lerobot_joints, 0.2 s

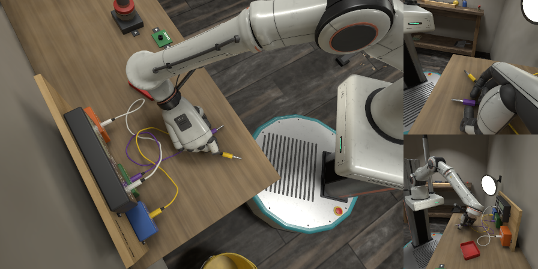R joints -8 62 68 -123 -109 99, 538 123 -2, -38 -25 -89, -56 83 0, 12, tips 25 43 155, 25 90 156, 9 62 105, -14 57 94, -30 56 85. Torso joints 529. Base. Camera 574 399 745, -1 -34 -94, -97 -21 9
{"j1.pos": -7.5, "j2.pos": 62.4, "j3.pos": 68.1, "j4.pos": -123.0, "j5.pos": -108.6, "j6.pos": 99.0, "grip.pos": 9, "thumb_x.pos": 24.8, "thumb_y.pos": 43.1, "thumb_z.pos": 154.5, "index_x.pos": 24.7, "index_y.pos": 90.0, "index_z.pos": 156.4, "middle_x.pos": 9.1, "middle_y.pos": 62.0, "middle_z.pos": 105.4, "ring_x.pos": -14.0, "ring_y.pos": 57.2, "ring_z.pos": 93.9, "little_x.pos": -30.4, "little_y.pos": 55.6, "little_z.pos": 84.7, "t1.pos": 529.5, "forward.pos": 0.0, "left.pos": 0.0, "turn_left.pos": 0.0}

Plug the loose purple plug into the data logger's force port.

{"j1.pos": -7.5, "j2.pos": 62.4, "j3.pos": 68.1, "j4.pos": -123.1, "j5.pos": -108.5, "j6.pos": 98.9, "grip.pos": 3, "thumb_x.pos": 24.8, "thumb_y.pos": 49.0, "thumb_z.pos": 154.5, "index_x.pos": 25.7, "index_y.pos": 85.0, "index_z.pos": 156.4, "middle_x.pos": 8.9, "middle_y.pos": 61.5, "middle_z.pos": 106.0, "ring_x.pos": -14.1, "ring_y.pos": 57.1, "ring_z.pos": 94.4, "little_x.pos": -29.4, "little_y.pos": 55.5, "little_z.pos": 84.2, "t1.pos": 529.4, "forward.pos": 0.0, "left.pos": 0.1, "turn_left.pos": 0.0}
